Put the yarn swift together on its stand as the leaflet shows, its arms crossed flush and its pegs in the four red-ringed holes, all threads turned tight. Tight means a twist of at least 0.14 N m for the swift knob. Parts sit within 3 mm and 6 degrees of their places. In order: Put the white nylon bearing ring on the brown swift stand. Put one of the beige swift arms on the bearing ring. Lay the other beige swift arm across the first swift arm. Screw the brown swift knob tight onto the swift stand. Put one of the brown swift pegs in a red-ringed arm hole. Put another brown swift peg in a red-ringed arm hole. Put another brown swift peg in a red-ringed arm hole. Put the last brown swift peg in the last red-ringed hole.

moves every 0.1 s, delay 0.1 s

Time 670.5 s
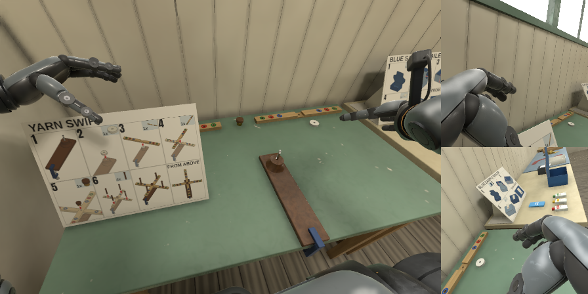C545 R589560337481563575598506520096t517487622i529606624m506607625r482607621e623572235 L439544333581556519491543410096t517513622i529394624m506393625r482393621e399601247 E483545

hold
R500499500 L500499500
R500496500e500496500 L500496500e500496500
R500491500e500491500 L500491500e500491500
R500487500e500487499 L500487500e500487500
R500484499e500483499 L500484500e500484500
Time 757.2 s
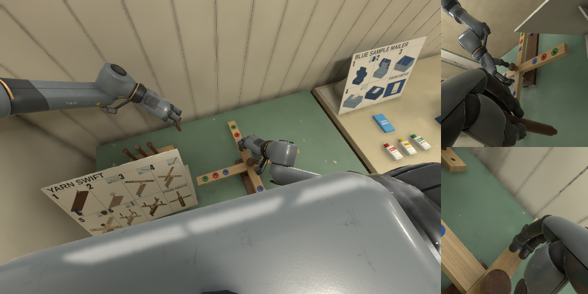C564 R532671322500600500444500583066t512499622i527582624m506582624r484582621e612589254 L453638345523593528415506552008t517465623i525442624m506439624r487444621e395544282 E486564

R499500493500500500500t507504501 L498500500
R499500494t504507501
R499500494t502509501
R498500494t501510501
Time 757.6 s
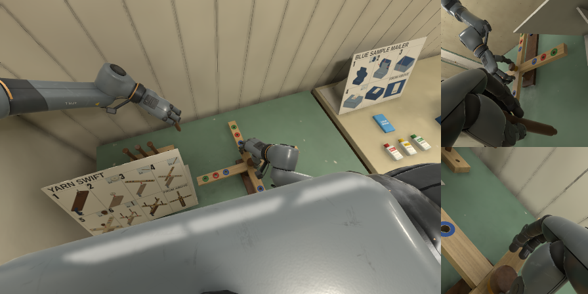C564 R532671319500600500444500583063t519502623i527582624m506582624r484582621e613589251 L452638345523593528415506552008t517465623i525442624m506439624r487444621e395544281 E486564

R497500495t501510500 L501500500
R497500498t500510500
Rt499510500
hold
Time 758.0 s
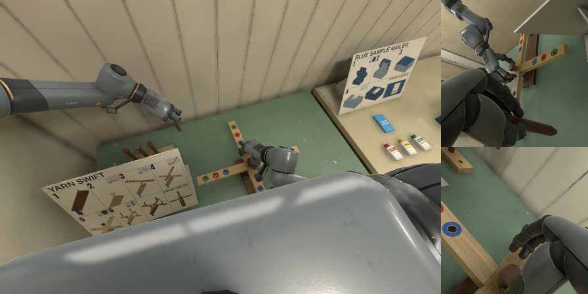C564 R531671317500600500444500583058t518508624i527582624m506582624r484582621e613590250 L453638345523593528415506552008t517465623i525442624m506439624r487444621e395544282 E486564

Rt499510500
R498499502t499511499
R496499501t499511499
R494499501t499511499
R492499502t500512499
R491498503
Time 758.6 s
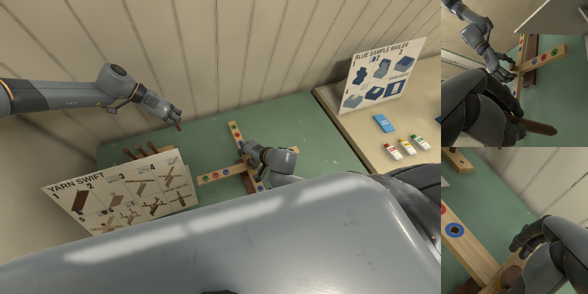C564 R530671317500600500444500583057t516508623i527582624m506582624r484582621e612591250 L453638345523593528415505552008t517465623i525442624m506439624r487444621e395544282 E486564

R491498505t501513499
R492498508t501514499 Lt501482493i500508497m500511494
R493498510
R495499511t498515499
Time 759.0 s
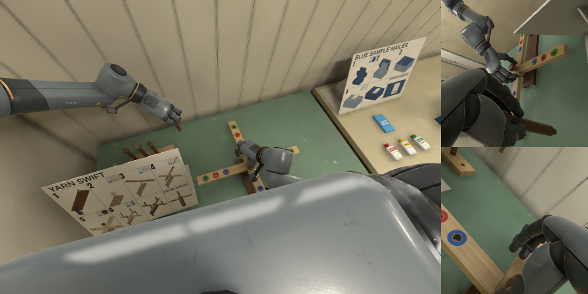C564 R527671318500600500445500583055t521511623i527582624m506582624r484582621e610593251 L453638345523593528415506552008t517465623i525442624m506439623r487444621e395544282 E486564

R497499512t496513499
R500500511t494508499
R502501509t493502500
R504501508t493498500 Lt502481493i499509497
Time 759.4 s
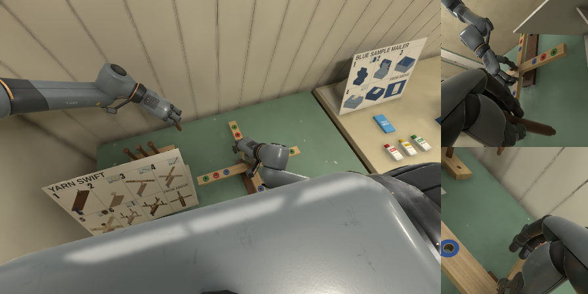C564 R525670321500600500445500583042t519523623i527582624m506582624r484582621e609594253 L453638345524593528415506552008t517465623i525442624m506439623r487444621e396544282 E486564

R506502507t493495501
R507502506t494492501
R508502505t494489501
R510503504t495487500
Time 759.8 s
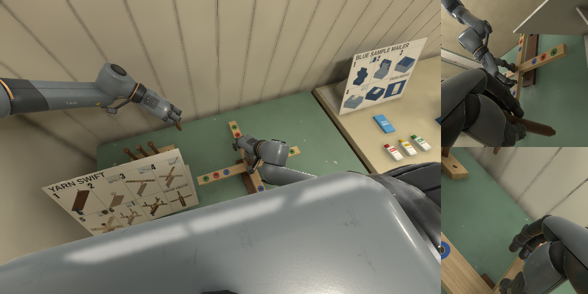C564 R526670324500600500445500583042t517523623i527582624m506582624r484582621e610594255 L453638345524593528415506552008t517465623i525442624m506439623r487444621e396544282 E486564

R511503502t495485500
R511503499t495483500
R511503496t497481499
R511503493t499480499
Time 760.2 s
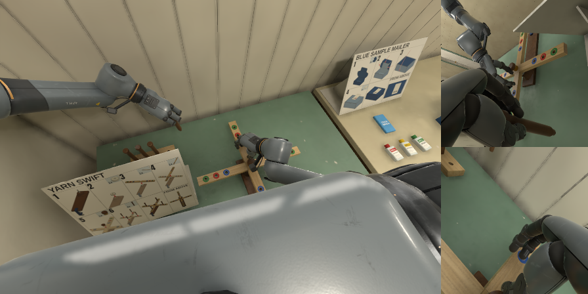C564 R529670325500600500444500583045t512521623i527582624m506582624r484582621e611592255 L453638345524593528415506552008t517465623i525442624m506439623r487444621e396544281 E486564

R509503490t502479499
R506503488t504480500
R504502488t507486500
R502501490t509495500
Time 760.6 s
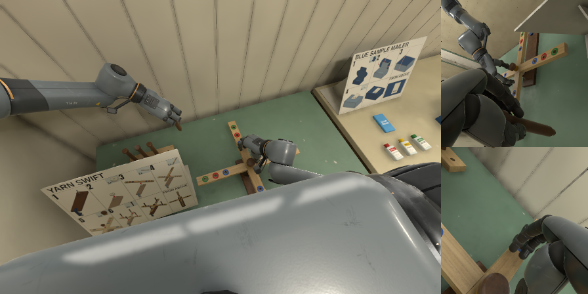C564 R531671323500600500444500583066t511499622i527582624m506582624r484582621e612590253 L453638345523593528415506552008t517465623i525442624m506439623r487444621e395544282 E486564

R501500493t509502501 L498500499
R500500494t506506501
R500500495t504508501
R499501494t503509500
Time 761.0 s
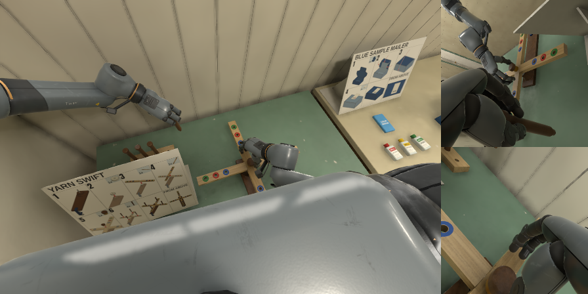C564 R532671320500600500444500583064t518501623i527582624m506582624r484582621e613589251 L453638345523593528415506552008t517465623i525442624m506439623r487444621e395544281 E486564

R497500494t502510500
R495499495t501510500 L500500500
R494499497t501510500
R493500499t500510500
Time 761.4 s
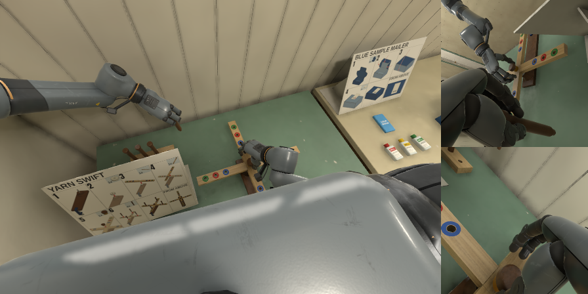C564 R531671318500600500444500583059t519506623i527582624m506582624r484582621e612590249 L453638345523593528415506552008t517465623i525442624m506439623r487444621e395544282 E486564

R493500500t500510500
R492500502t500511500
R492499504t500512500
R492499506t499512500
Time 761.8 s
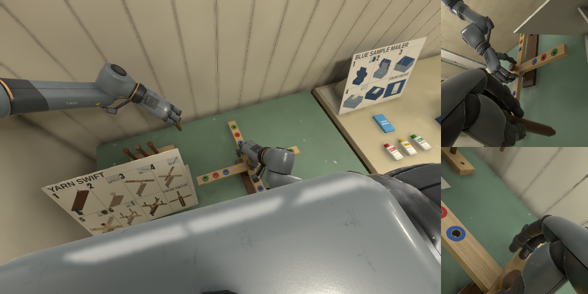C564 R528671317500600500444500583058t519508623i527582624m506582624r484582621e610592250 L453638345523593528415505552008t517465623i525442624m506439623r487444621e395545282 E486564

R494499508t498513500
R495499510
R497500512t496512499
R500500512t494509499
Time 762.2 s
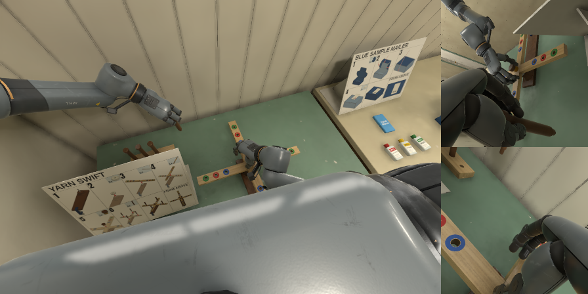C564 R525671319499600500445500583049t522516624i527582624m506582624r484582621e609594252 L453638345524593528415506552008t517465623i525442624m506439623r487444621e396544282 E486564

R502501511t492505499
R503501509t493500500
R506502507t493496500e503496509
R507502506t494493500
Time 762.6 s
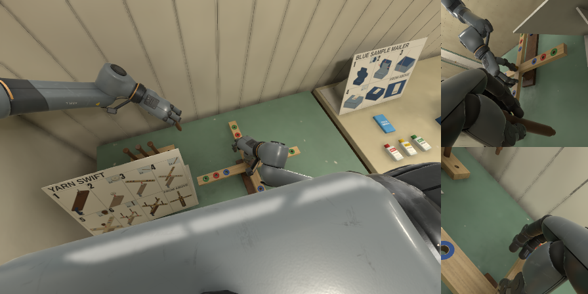C564 R525671323500600500445500583042t518523623i527582624m506582624r484582621e609594254 L453638345524593528415506552008t517465623i525442624m506439623r487444621e396544282 E486564

R508503505t494490500
R510503504t494488500
R511503501t495486500 L502499500
R511503498t495484500
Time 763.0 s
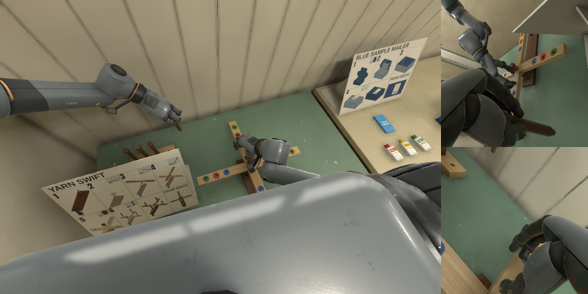C564 R527670325500600500444500583043t515523623i527582624m506582624r484582621e610593255 L453638345524593528415506552008t517465623i525442624m506439623r487444621e396544281 E486564

R511503495t497482500
R511503493t499480500
R509504491t502479500 L500499498
R506503489t504480500 Lm500510496
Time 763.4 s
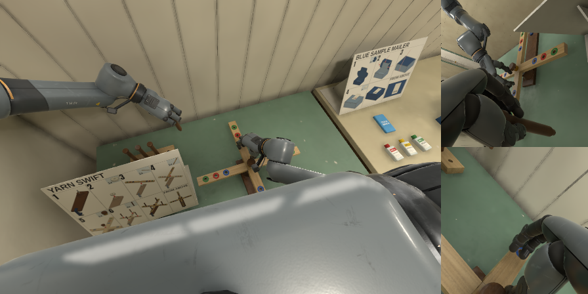C564 R531671324500600500444500583054t508512622i527582624m506582624r484582621e612591255 L453638345523593528415506552008t517465623i525442624m506439623r487444621e395544281 E486564

R503502489t507487500
R502501490t510494500
R500500492t510501501
R500500493t508506501 L499500500
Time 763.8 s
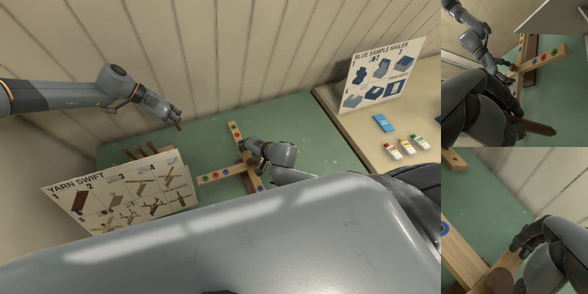C564 R532671321500600500444500583067t516499622i527582624m506582624r484582621e613590252 L453638345523593528415506552008t517465623i525442624m506439624r487444621e395545282 E486564

R499500494t505509501
R499500494t503510500
R497500494t502511500
R496499496t501511500
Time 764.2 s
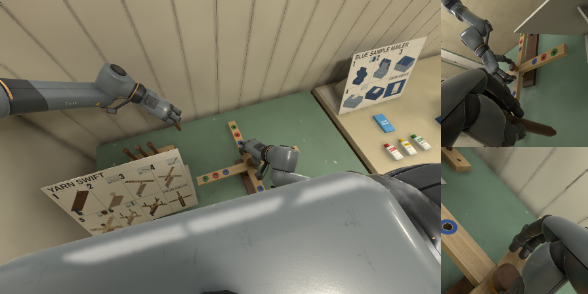C564 R532672318500600500444500583060t520505623i527582624m506582624r484582621e612590250 L453638345523593528415506552008t517465623i525442624m506439624r487444621e395544281 E486564

R496499498t500510500
Rt500510500
Rt500510500 L500500501
Rt500511500
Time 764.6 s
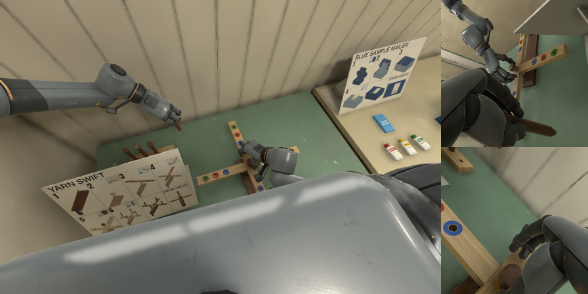C564 R531672317500600500444500583057t518508623i527582624m506582624r484582621e612590249 L453638345523593528415506552008t517465623i525442624m506439624r487444621e395544282 E486564

Rt500511500
R496499502t500512500
R494498501
R492498502t501512500 Lt502482494i500508497m500510495
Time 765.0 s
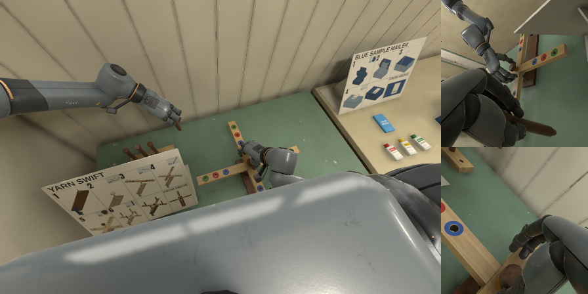C564 R530672317500600500444500583057t517509624i527582624m506582624r484582621e612591249 L453638345523593528415505552008t517465623i525442624m506439624r487444621e395544282 E486564

R491499504t501513499
R491499506
R492498507t500514499
R494498509t498514499
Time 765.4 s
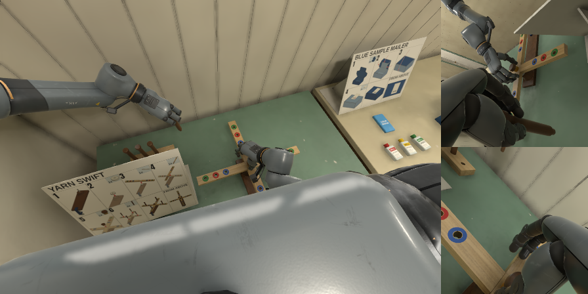C564 R527672317500600500444500583055t520510624i527582624m506582624r484582621e610593250 L453638345523593528415506552008t517465623i525442624m506439623r487444621e395544282 E486564

R495499511
R497500512t495511499
R500500512t493508499
R502501510t492502499
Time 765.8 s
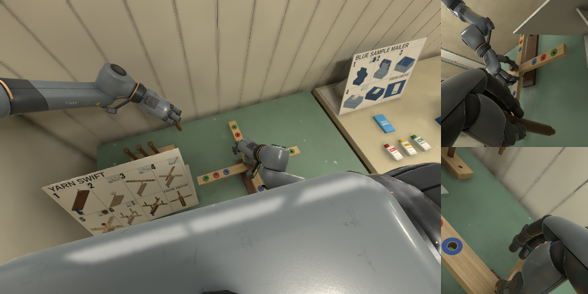C564 R525671320499600500445500583044t522521623i527582624m506582624r484582621e609595252 L453638345524593528415506552008t517465623i525442624m506439623r487444621e396544282 E486564

R504501510t492499500 L502500501
R507502509t491496500
R508502508t491494500
R510503508t490492500 Lt502483494
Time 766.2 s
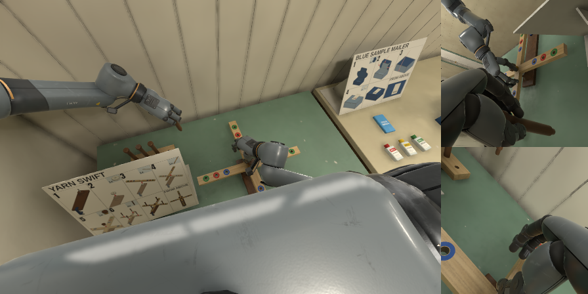C564 R525671323500600500445500583043t520522623i527582624m506582624r484582621e609595254 L453638345524593528415506552008t517465623i525442624m506439623r487444621e396545282 E486564

R512503506t490490500
R514504504t490488500
R515504502t489486499
R515505499t490483499
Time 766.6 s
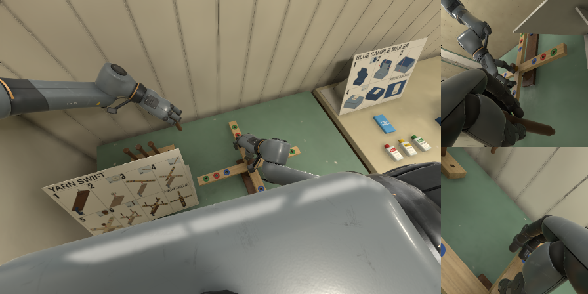C564 R527670325499600500445500583042t518523623i527582624m506582624r484582621e610594255 L453638345524593528415506552008t517465623i525442624m506439623r487444621e396544282 E486564

R516505497t490480499
R515506493t491477499
R514506490t494474499
R511506488t497473499
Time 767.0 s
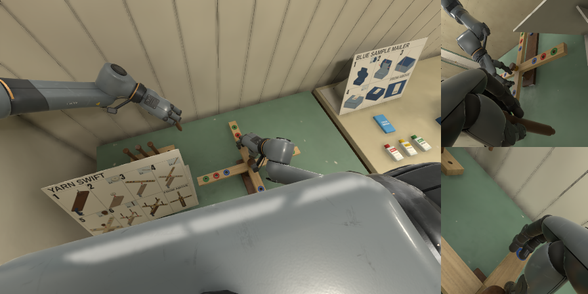C564 R531671324500600500444500583051t506514622i527582624m506582624r484582621e612591253 L453638345524593528415506552008t517465623i525442624m506439623r487444621e396544281 E486564

R505503488t504481499 L500498497
R501500491t507496500
R500500493t508510502 L497500500
R499500496t506514502 L498501501
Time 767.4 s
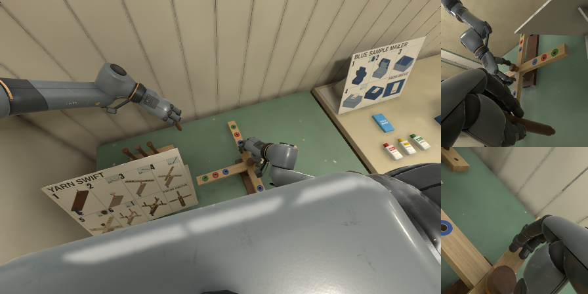C564 R532671321500600500444500583065t513500622i527582624m506582624r484582621e612590251 L453637345523593528415506552008t517465623i525442624m506439623r487444621e395544282 E486564

R501500495t504511501
R507497492t504511501
R513495490t504510500
R506496488t502507500 L500500499
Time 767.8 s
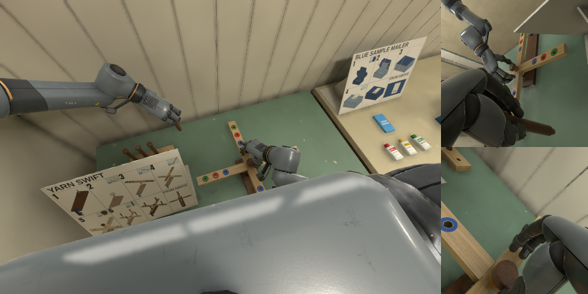C564 R535670317500600500444500583053t517512623i527582624m506582624r484582621e614587247 L452638345523593528415506552008t517465623i525442624m506439623r487444621e395544281 E486564

R496498488t500501500
R494500492t499498500 L501500500
hold
hold
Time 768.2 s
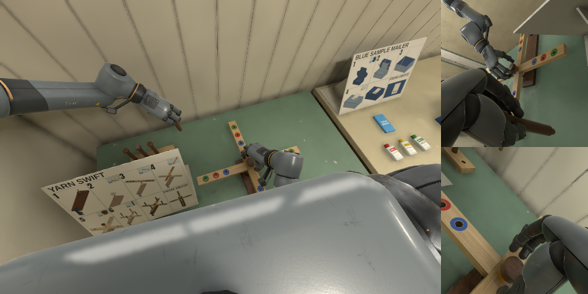C564 R534670314500600500444500583053t517513623i527582624m506582624r484582621e614587245 L453638345523593528415506552008t517465623i525442624m506439623r487444621e395544282 E486564

hold
R494502508e498505511 L500500500
R489504514
R490504510
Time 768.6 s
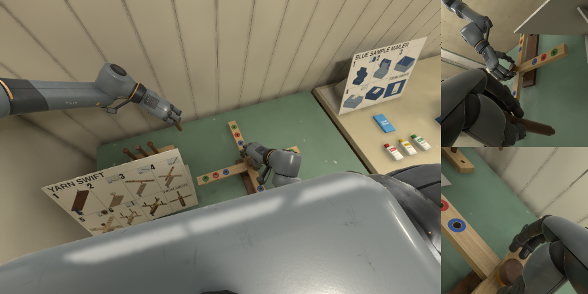C564 R531671317500600500444500583056t516510623i527582624m506582624r484582621e613589249 L453638345523593528415506552008t517465623i525442624m506439623r487444621e395544282 E486564

R493502503
R493500501
R492499502t501507501
R492499503t502509501 Lt502482493i500507497m500509496
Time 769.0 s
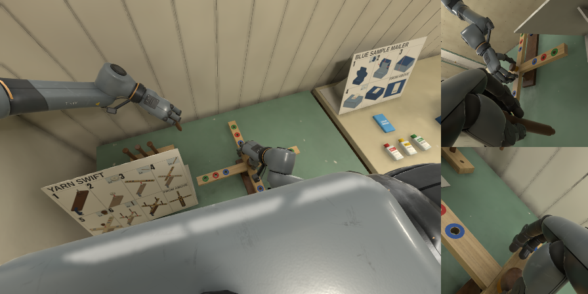C564 R529672317500600500444500583060t516505623i527582624m506582624r484582621e611592250 L453637345523593528415505552008t517465623i525442624m506439623r487444621e395544282 E486564

R492499505t502511500
R493499507t501513500
R494499508t500514500
R495498510t499515500 Lt502481493i500509497m500510496
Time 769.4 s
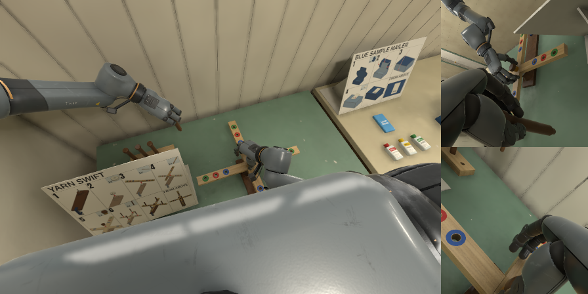C564 R526672318500600500444500583060t520505624i527582624m506582624r484582621e609594251 L453637345523593528415505552008t517465623i525442624m506439623r487444621e395544282 E486564

R497498511t497516499
R499499512t495516499 Lt503480492
R502500512t493512498
R504501509t492505499
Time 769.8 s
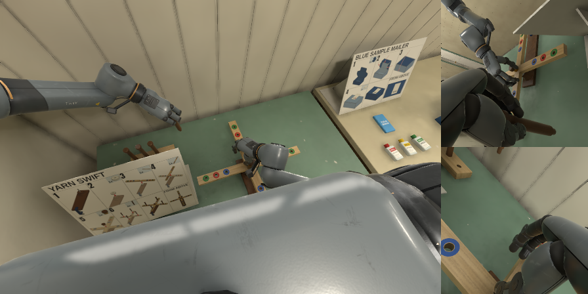C564 R525671322500600500445500583044t522521623i527582624m506582624r484582621e609595253 L453638345524593528415506552008t517465623i525442624m506438624r487444621e396544282 E486564

R507501507t492500499 Lt502481493
R509503506t492496500
R510504505t492493500 L502500501
R511504504t492489501
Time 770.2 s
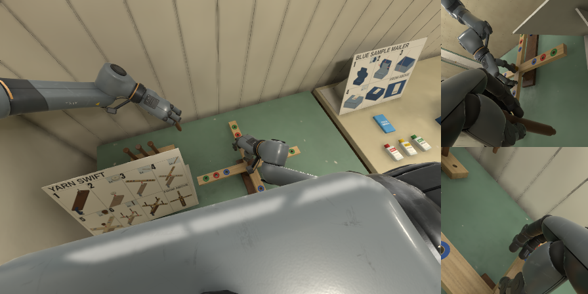C564 R526671324500600500445500583041t518525622i527582624m506582624r484582621e610594255 L453638345524593528415506552008t517465623i525442624m506438624r487444621e396544282 E486564

R512504502t492486501
R513504499t493484501 L502499500t502482493i500508497
R514504498t493482500
R515502504t494479500
